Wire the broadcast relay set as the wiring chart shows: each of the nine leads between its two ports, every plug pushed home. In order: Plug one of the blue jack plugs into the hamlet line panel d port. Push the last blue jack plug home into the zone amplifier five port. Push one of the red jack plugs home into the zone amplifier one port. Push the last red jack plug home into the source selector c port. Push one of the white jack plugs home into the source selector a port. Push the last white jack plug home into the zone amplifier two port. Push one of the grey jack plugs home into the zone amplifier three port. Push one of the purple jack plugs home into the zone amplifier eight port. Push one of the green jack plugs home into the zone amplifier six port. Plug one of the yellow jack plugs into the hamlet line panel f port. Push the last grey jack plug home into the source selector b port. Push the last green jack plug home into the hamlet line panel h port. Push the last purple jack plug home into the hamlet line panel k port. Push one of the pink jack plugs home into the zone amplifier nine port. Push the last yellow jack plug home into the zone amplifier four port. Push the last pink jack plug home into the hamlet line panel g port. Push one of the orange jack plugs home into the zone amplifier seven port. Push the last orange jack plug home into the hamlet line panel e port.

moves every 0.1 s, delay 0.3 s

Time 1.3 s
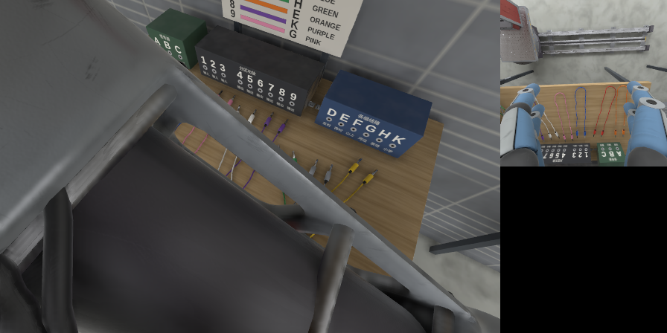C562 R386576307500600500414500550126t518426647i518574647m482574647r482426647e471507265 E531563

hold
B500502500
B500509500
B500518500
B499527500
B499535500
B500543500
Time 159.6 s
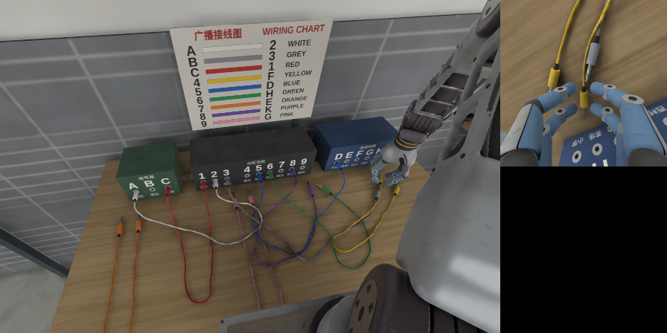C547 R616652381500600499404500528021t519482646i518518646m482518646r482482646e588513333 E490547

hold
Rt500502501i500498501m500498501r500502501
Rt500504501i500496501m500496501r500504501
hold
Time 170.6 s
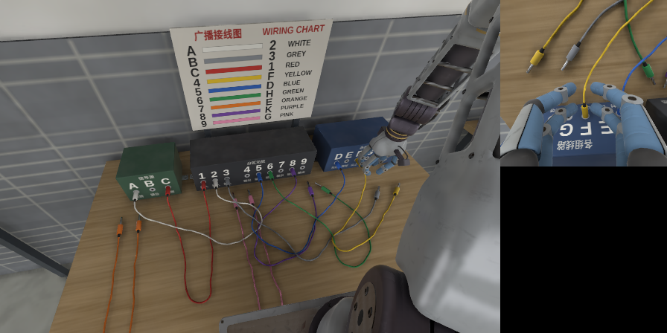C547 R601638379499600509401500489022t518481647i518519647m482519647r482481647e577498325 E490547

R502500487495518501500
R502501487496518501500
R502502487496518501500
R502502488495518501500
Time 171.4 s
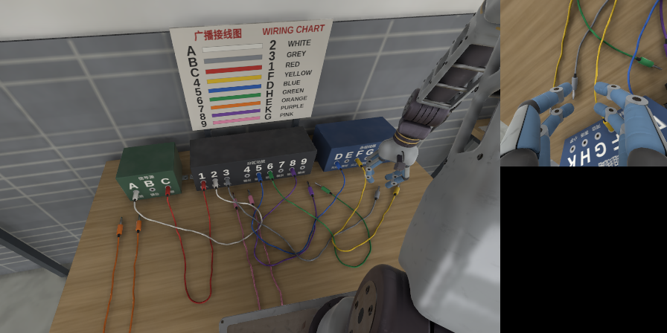C547 R602637367498600498409499541032t519476647i518524647m482524647r482476647e578496322 E490547

R502511489
R501504496500500500500
hold
hold
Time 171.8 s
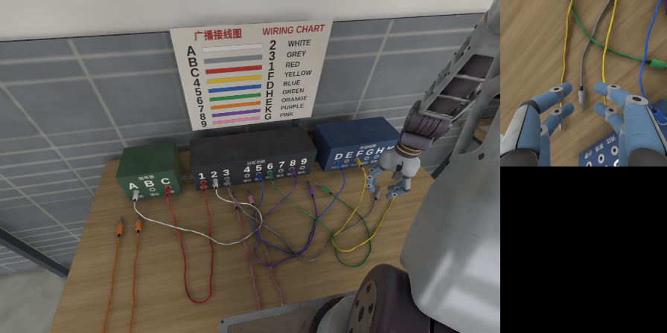C547 R603643361497600495414500551032t519476647i518524647m482524647r482476647e581498322 E490547

R500509501t500502500i500498500m500498500r500503500
R501518502t500505500i500495500m500495500r500505500
R502523502t500508498i500489497m500488497r500512497
R502523501500499500500t500501500i500499500m500499500r500502500
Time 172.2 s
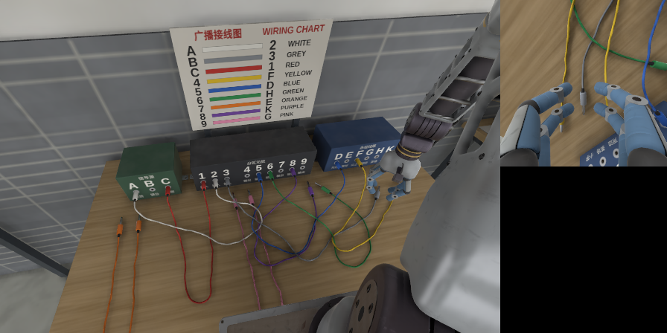C547 R603643361497600495414500551032t519476647i518524647m482524647r482476647e582498322 E490547

R502522501t500501500i500499500m500499500r500502500
R502518501r500497501
R501510501
hold
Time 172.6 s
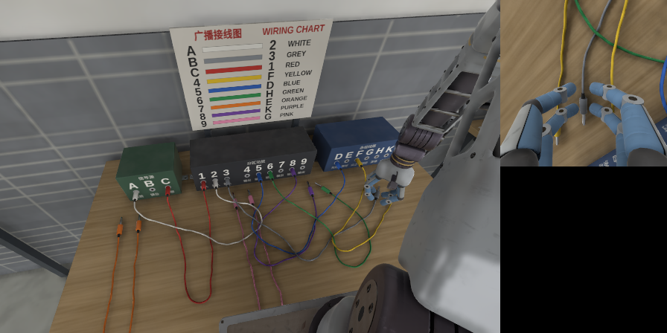C547 R604653361497600495414500550021t519481646i518518645m482517646r482483646e585505327 E490547

R500504500t500503501i500498501m500498501r500502501
Rt500504500i500496500m500497501r500503501
Rt500505500i500496500
Rt500506500i500495500m500496501r500504501
Rt500505500i500495500m500495500r500504500
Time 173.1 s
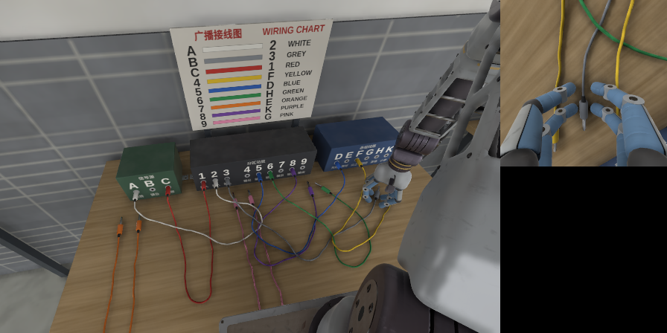C547 R604656362497600496414500550021t519482647i518519646m482518646r482483646e586507329 E490547

Rt500505500i500495500r500505500
Rt500505500i500495500m500495500r500505500
Rt500505500i500495500m500495500r500505500
Rt500505500i500495500r500505500
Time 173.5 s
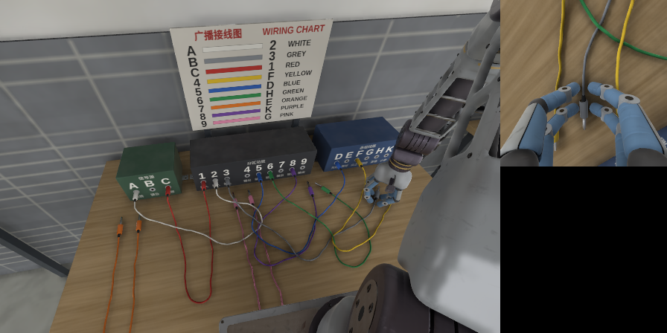C547 R605656362498600496414500550010t519488647i518514647m482517647r482484647e586507329 E490547

Ri500495500m500499500r500499500
R499498499t500505500i500494500
R497486499t500506499i500493499r500499500
R494469499i500492499
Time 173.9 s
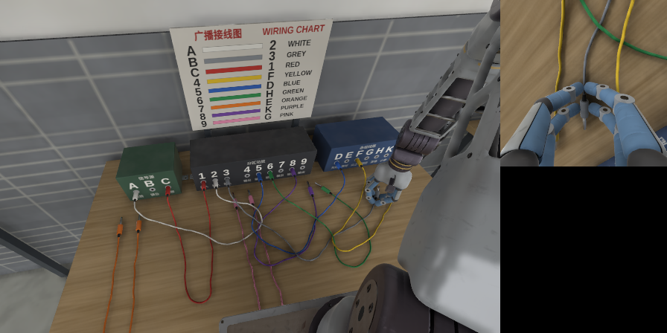C547 R605656362498600496414500550000t519494647i518509647m482515647r482487647e586507329 E490547

R492455499t500513493i500480490m500482493r500518493
R482457498500499500500t500524485i500466477m500467482r500534482
R466469496499496500500t500532476i500455462m500458470r500542470
R453484496499494500500i500455463m500465474r500535474
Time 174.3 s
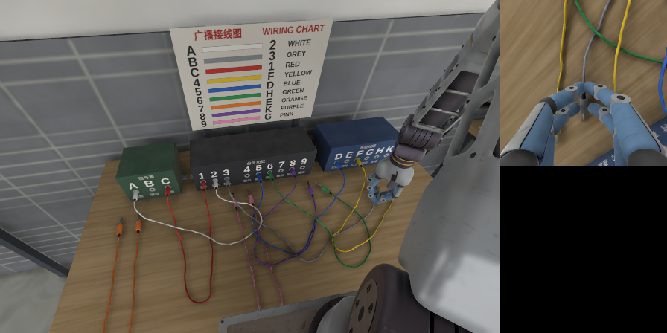C547 R603649361497600495414500550000t519497648i518506648m482514647r482486647e583503326 E490547

R448494495500494500500t500529478i500456463
R447499494500494501500m500466475
R446500494500494501500
R446500495500494501500t499523484i500462472m500473482r500528482
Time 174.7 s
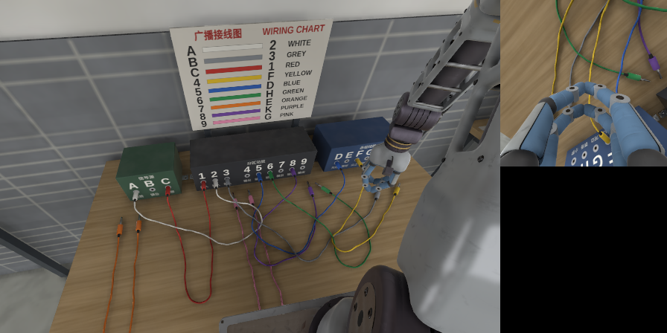C547 R590636360498600495411501546000t519498646i518506648m482505643r482496643e572491319 E490547

R445500495500494500500t499517489i500471481m500481489r500519489
R446500495500493500500t499510493i500480488m500490494r500510494
R446500494499493501500t500503497i500491494m500500499r500500499
R446500494499494501500t500500498i500496497m500505501r500495501
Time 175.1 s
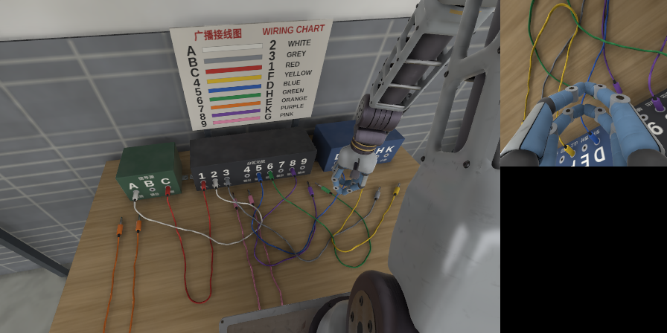C547 R567635357498600495407500538000t519497646i518506648m482505643r482496643e559488319 E490547

R446500494500494501500
R446500495500494501500t500501499i500496498m500503501r500497501
R446500495500494501500i500496498m500501500r500499500
R445500494500493501500t500496501i500502501m500503502r500496502
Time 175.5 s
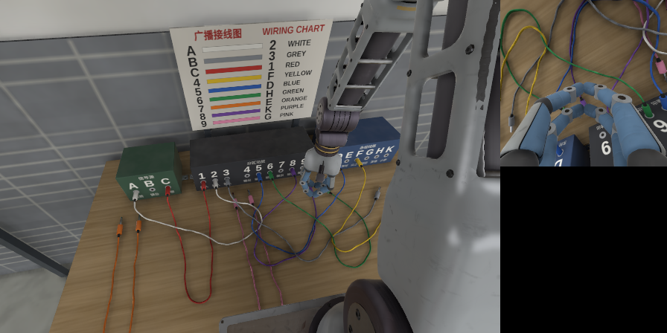C547 R544635355499600494404501529000t518494645i518506647m482507644r482493644e544487319 E490547

R446500494500493501500t500498501m500501502r500499502
R446500495500494501500
R446500495500494501500i500499500m500498501r500502501
R446500494500494501500t500501500m500497500r500504500
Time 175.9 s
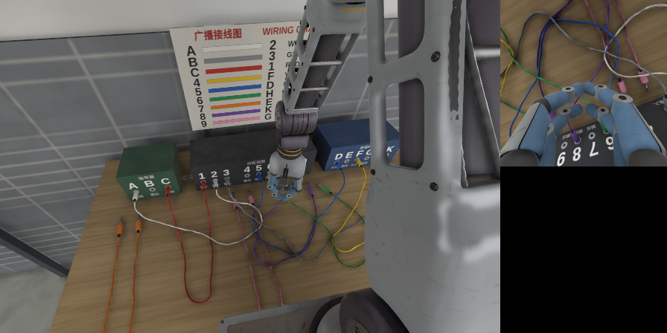C547 R521635352499600494402501519000t518493645i518507647m482510645r482490645e530486317 E490547

R446500494499494501500t500502500m500496500r500504500
R446500494499493501500i500498500m500495500r500505500
R446500494500493500500t500503500
R446500494500494500500t500504497i500490495m500492496r500508496
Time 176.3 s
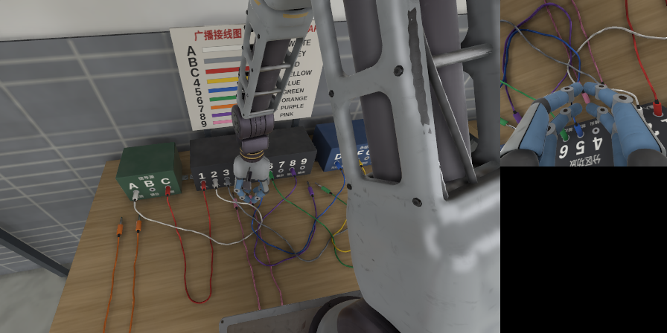C547 R498635350500600494401500510000t518492646i518507647m482510647r482490647e516488315 E490547

R446500494500494501500t500517491i500473484m500475485r500525485
R446500495500494501500t500520488i500468479m500470481r500530480
R446500495500493501500t500513493i500479488m500480489r500520489
R446500494500493501500t500506497i500489495m500491495r500510495
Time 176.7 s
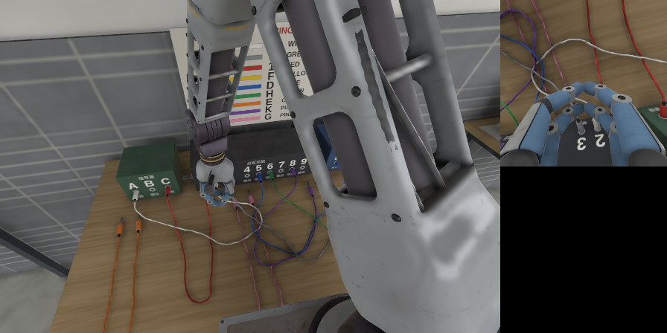C547 R474635347501600494400501500000t518493646i518506647m482507647r482494647e503491312 E490547

R446499494500494501500t500500499i500497499m500498499r500502499
R447501495499494500500t500500499m500498499
R449504496499494500500i500497498m500498499r500502499
R457511499500495501500
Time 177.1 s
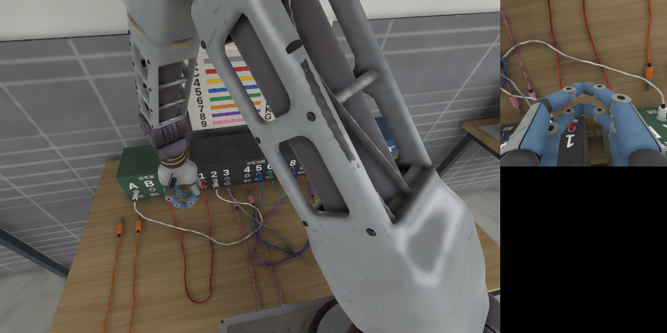C547 R451635345501600494400500491000t518494645i518504646m482506646r482495646e491496309 E490547

R468518502
R479522505500499501500
R486522506i500497499
R492517506t500497501i500502501m500501501r500499501
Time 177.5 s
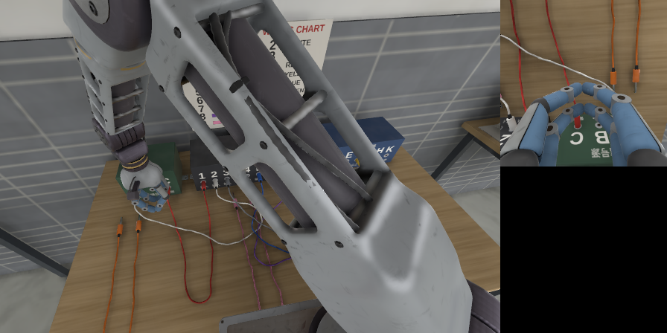C547 R430637343502600493402501482000t518492645i518505646m482507646r482494646e479505308 E490547

R497509503t500499501m500499501r500500501
hold
hold
Rt500502500i500499500
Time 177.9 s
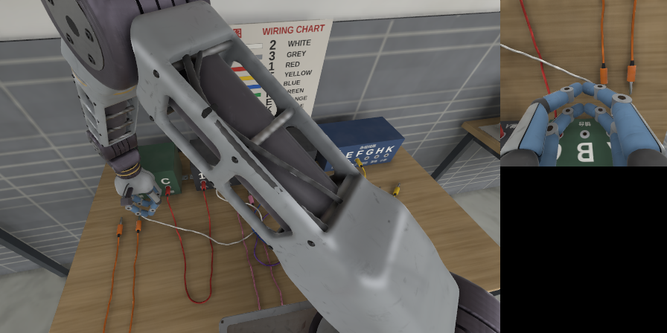C547 R423646345501600493402500481000t518492645i518505646m482507646r482494646e473514311 E490547

R501495499t500496500i500507500m500506499r500494499
R501488497t500492500i500510500m500509499r500491499
R501479494t500489500i500513500m500512500r500488500
R501471493t500489500i500512500m500512500r500488500
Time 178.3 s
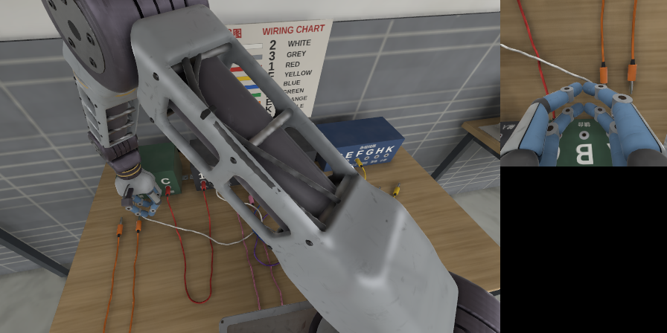C547 R423647345501600493402500481000t518491646i518507647m482507647r482493647e473514311 E490547

R501470493t500490500i500512500m500512500r500488500
R501477494t500489500i500512500m500512500r500488500
R500486496i500509500m500509500r500491500
Rm500506500r500494500
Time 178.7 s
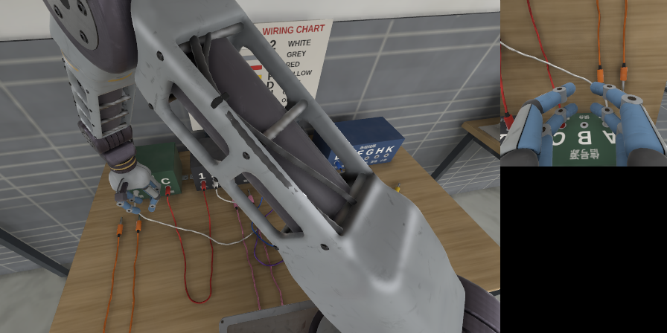C547 R423637343501600493402499481025t518479646i518520647m482519647r482481647e476508308 E490547

R500499500
hold
hold
R514500501t500503500i500496500m500496500r500504500
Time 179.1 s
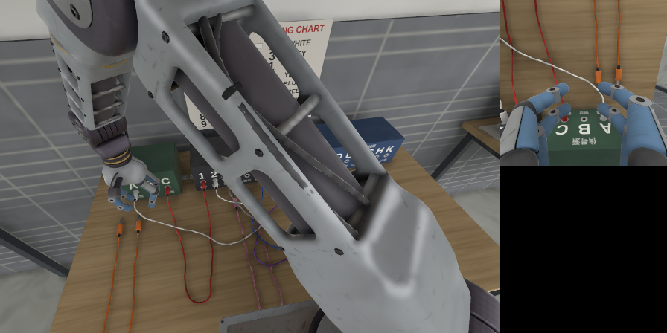C547 R424632342501600493402500481044t518470646i518530647m482530647r482470647e479504305 E490547

R529500501500501500500t500504500i500494500m500495500r500505500
R544500502500502500500t500504500r500505500
R552501502500502500500t500501500i500498500m500499500r500501500
R556501502500502500500t500507498i500490497m500490497r500510497
R557501502500502499500t500501500i500499500m500499500r500501500
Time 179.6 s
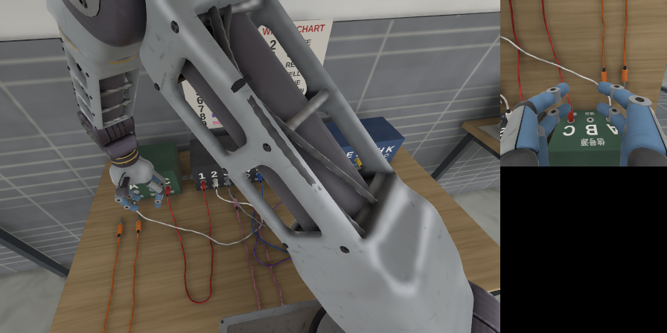C547 R430632342501600493402500482040t518472646i518528647m482528647r482472647e481501305 E490547

R557501503500502499500t500502500i500495499m500496499r500504499
R557501503t500507498i500489497m500489497r500511497
R557501502501502499500t500500501i500503501m500502501r500498501
R557501502501502499500i500505501
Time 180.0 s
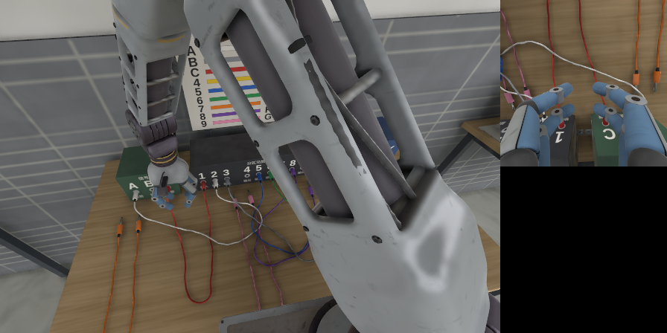C547 R453632343500600493401499485027t518477645i518520645m482521645r482479645e493494307 E490547

R557501502500502500500
R557501503500502500500
R557501502500502499500t500499500m500501500
R557501503500502499500
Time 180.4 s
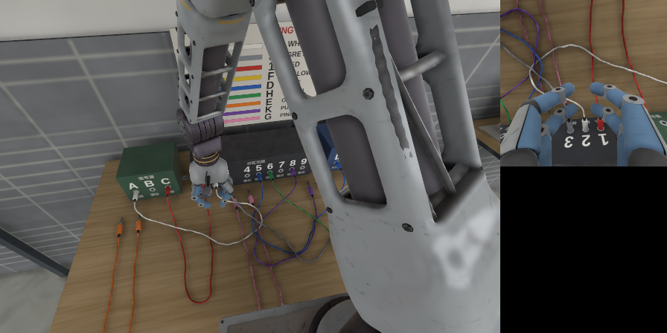C547 R477632344501600494401500488026t518478646i518520646m482521646r482480646e506488309 E490547

R557501503500502499500
R557500502500502499500
R557500502500502499500
R557501503500502499500
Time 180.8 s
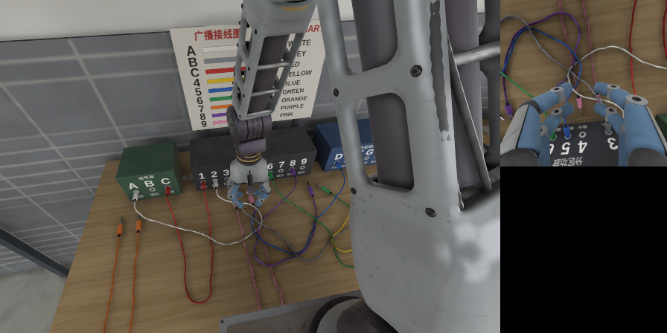C547 R502633345500600494400499491032t518476647i518524646m482524646r482476647e519485311 E490547

R557501503500502499500
R557501502500502499500
R557501502501502499500
R557501503501502499500
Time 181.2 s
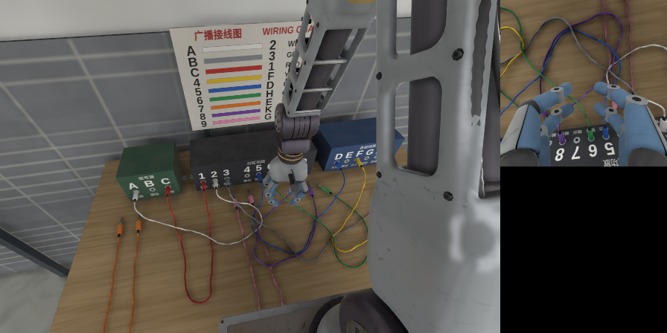C547 R526633346500600494400499494032t518476647i518524646m482524646r482476647e533483313 E490547

R557501503500502499500
R557501503500502499500
R557501503500502499500
R555501503500502499500
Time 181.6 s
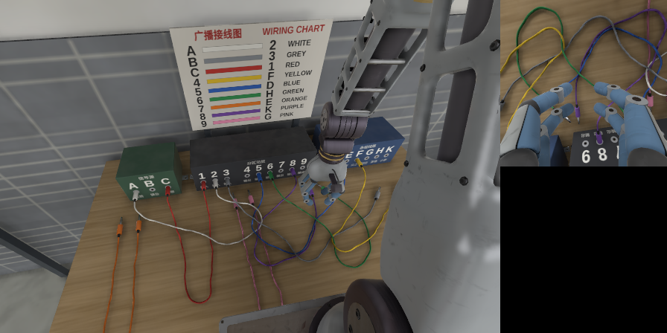C547 R551633347500600495400499497032t518476647i518524646m482524646r482476647e548483314 E490547

R544501502500502499500
R532500502
R517500502
hold
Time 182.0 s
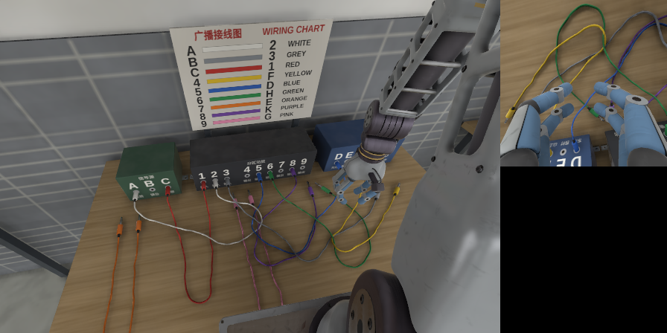C547 R575634348499600494400499500032t518476647i518524646m482524646r482476647e563485314 E490547

R500500500
hold
R500500500500501500500
R504500502500504500500
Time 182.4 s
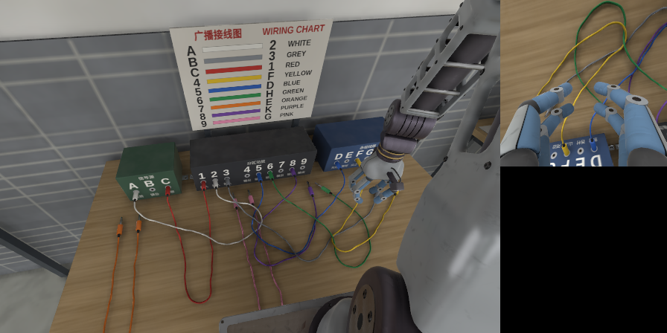C547 R583634349500600495400500501032t518476647i518524646m482524646r482476647e568486314 E490547

R509501505500507500500
R514502508500511500500
R518503510500515500500
R519503511500516500500
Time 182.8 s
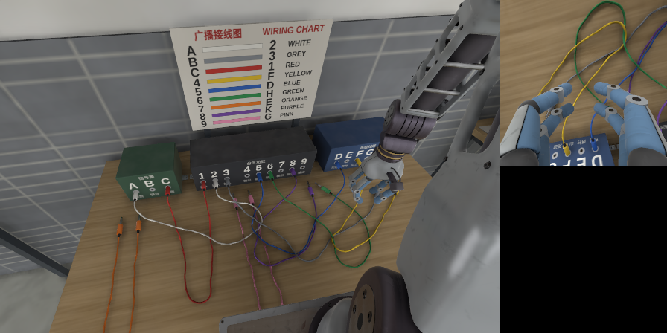C547 R584634349500600495400500503032t518476647i518524646m482524646r482476647e568486314 E490547

R519503510500516500500
R519504510500517500500
R518506510500516500500
R518509510500514500500
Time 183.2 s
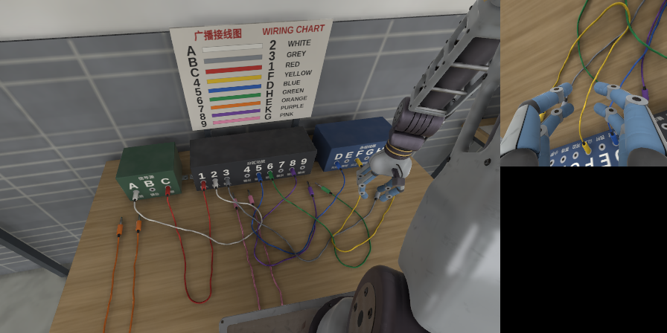C547 R591635353499600494403500522032t518476647i518524646m482524646r482476647e572489316 E490547

R518511509500512499500
R516514509
R513515507500502500500
R507510504
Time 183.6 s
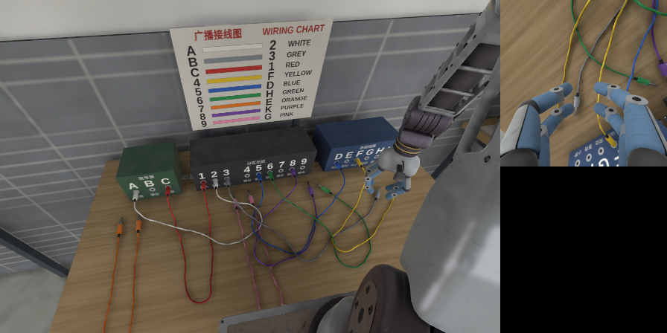C547 R599638357497600495410500544032t518476647i518524646m482524646r482476647e578493318 E490547

R502503501
hold
hold
R500509501501501500500t500502500i500499500m500499500r500502500
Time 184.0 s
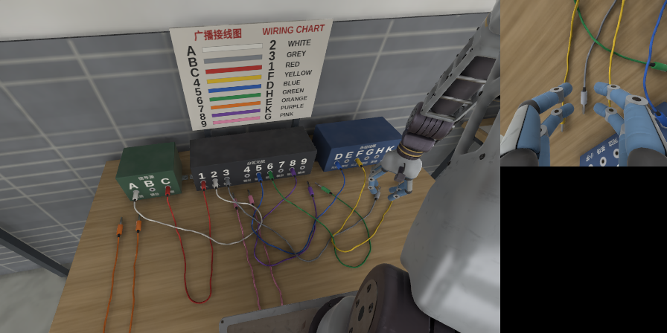C547 R604643360497600494413500550032t518476647i518524646m482524646r482476647e582498322 E490547

R500518501t500505500i500496500m500495500r500505500
R501524501500502500500
R501523502500503500500t500503499i500495499m500495499r500505499
R500522502t500511496i500485495m500485495r500516494
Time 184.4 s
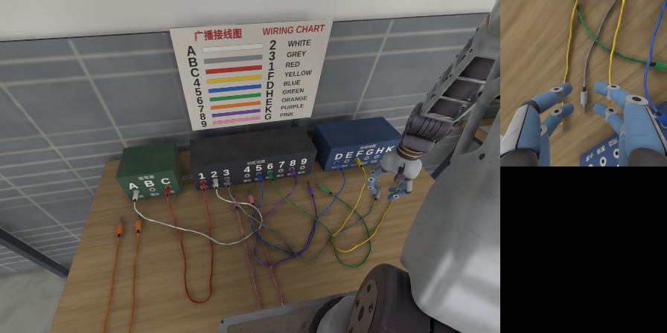C547 R604644361497600495414500550032t518476647i518524646m482524646r482476647e582499323 E490547

R500519501501502499500t500501500i500499500m500499500r500501500
R500511501t500498501m500502501r500497501
R500504500500500500500m500507503r500492503
Rm500506503r500493503
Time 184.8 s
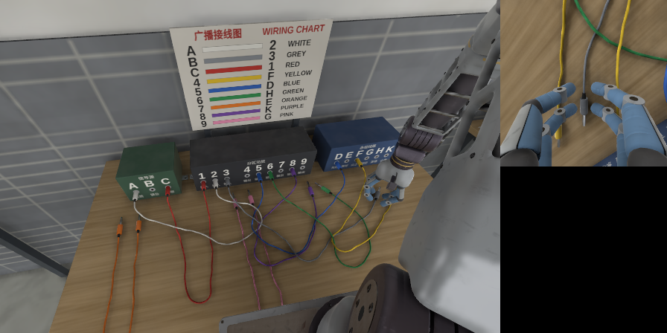C547 R604654361497600495415500553019t518483646i518517645m482517645r482484645e586506328 E490547

Rt500501501i500500501m500504503r500496503
Rt500504500i500497500m500500502r500500502
Ri500496500m500499502r500501502
Rt500505500i500495500m500498501r500502501
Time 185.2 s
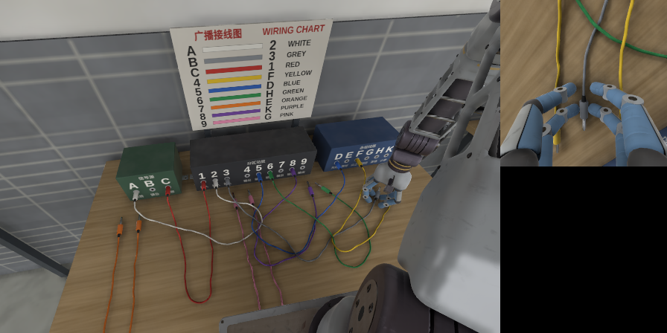C547 R604656361498600496416500554021t518482646i518518646m482514645r482486645e586508329 E490547

Rt500505500i500496500m500503501r500497501
Ri500496501
Rt500505500i500495500
Rt500505500i500495500
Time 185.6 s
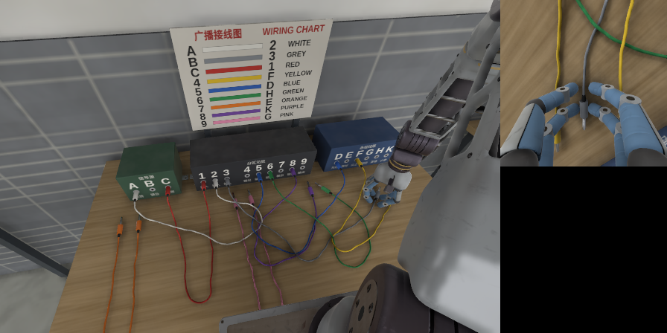C547 R604656361498600496416500554014t518486646i518515646m482514646r482486646e586507329 E490547

Rt500505500i500495500
Rt500504500i500495500
Rt500505500i500495500
Rt500506500i500494500
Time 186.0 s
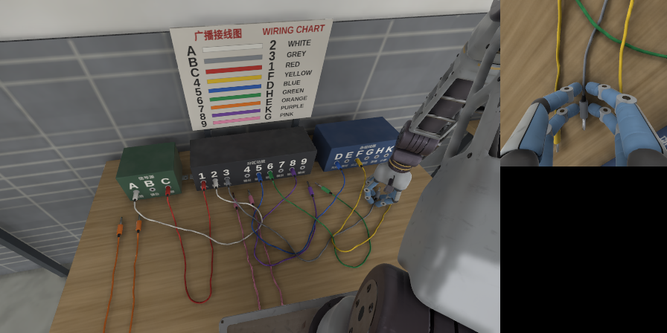C547 R604656361498600496416500554003t518492647i518510647m482514645r482486645e586507329 E490547

Rt500506499i500494499
Rt500506499i500492499
Rt500509496i500488495m500492498r500508498
Rt500521488i500471483m500475488r500525488
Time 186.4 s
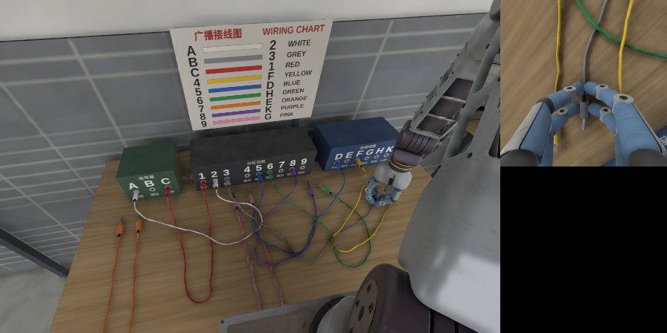C547 R604656361497600496416500554000t518494648i518509648m482515646r482485646e586507329 E490547

Rt500531479i500458469m500461476r500539476
Rt500533476i500455464m500460473r500539473
Rt500531478i500457466m500462474r500538474
hold
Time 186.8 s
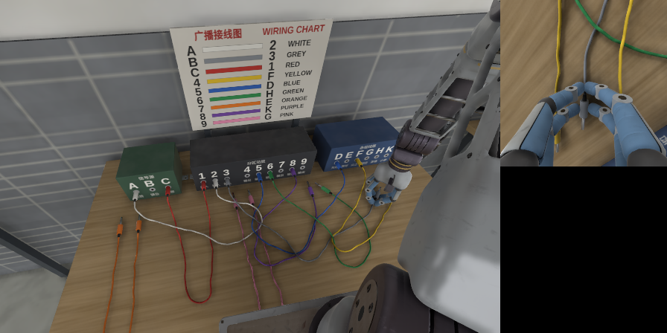C547 R604656361497600496416500554000t518496648i518508648m482513645r482488645e586507329 E490547

hold
R498491499
R496477499
R493461499
R488454499
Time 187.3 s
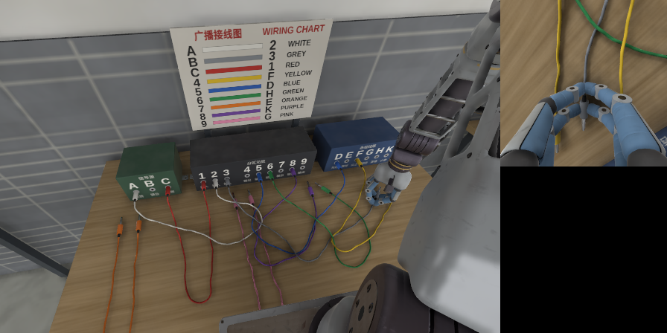C547 R604656361497600496416500554000t518498647i518507647m482511644r482489644e586508329 E490547

R474461497500498500500
R459476496500495500500
R450490495499493500500
R447497494499493501500
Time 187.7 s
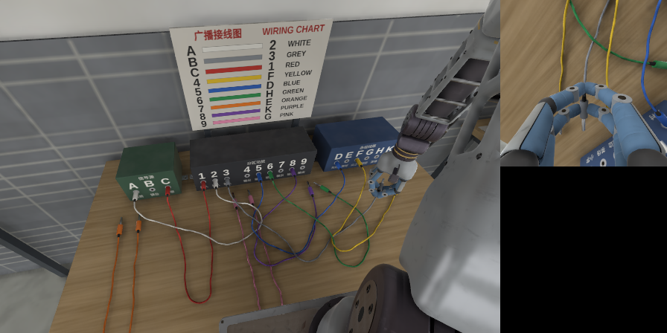C547 R601642361497600496415500553000t518498647i518507647m482511644r482489644e580497322 E490547

R446500494500494501500
R446500494500494500500
R446500495500493500500
R446500495500493501500
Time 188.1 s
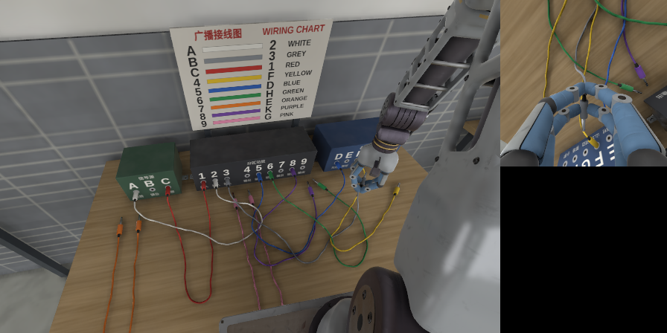C547 R582636359498600495411500546000t518498647i518507647m482511644r482489644e567490319 E490547

R445500494500493501500
R446501494500493501500
R446500494499493501500
R446500495499494501500
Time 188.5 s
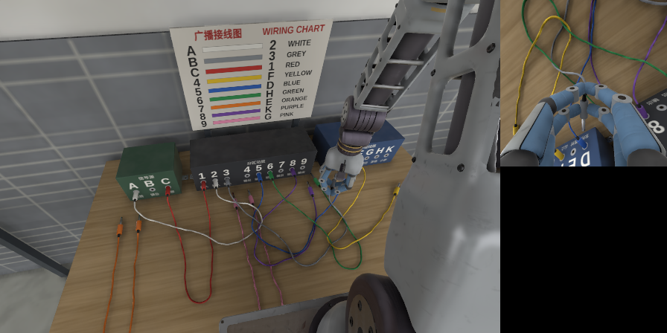C547 R558635356499600495407501537000t518498647i518507647m482511644r482489644e553487319 E490547

R445500494500494501500
R446500494500493501500
R446500494500493501500
R446500495500493501500
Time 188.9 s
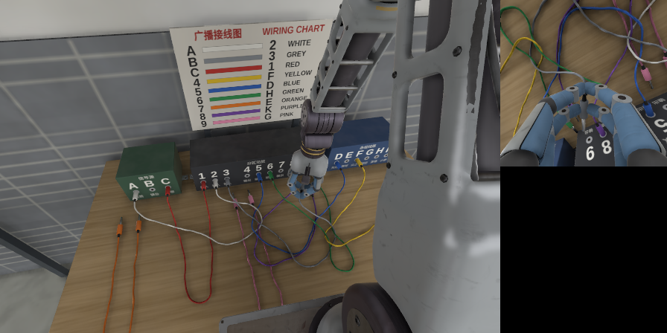C547 R535636354499600494404501528000t518498647i518507647m482511644r482489644e539486319 E490547

R446500495500493501500
R446500494500494500500
R446500494500494500500
R446500494499493501500
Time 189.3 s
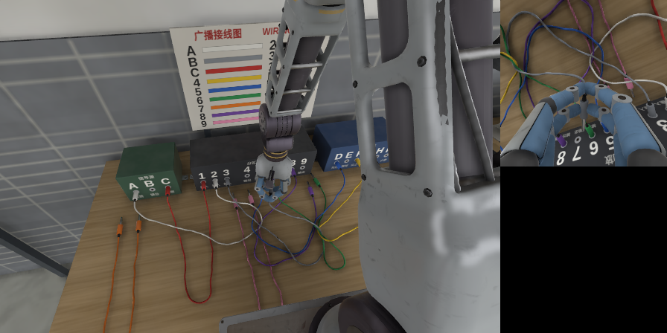C547 R512636351500600495402500518000t518498647i518507647m482511644r482489644e525487317 E490547

R446500495499493501500
R446500495500493501500
R446500494500493501500
R446500494500494501500
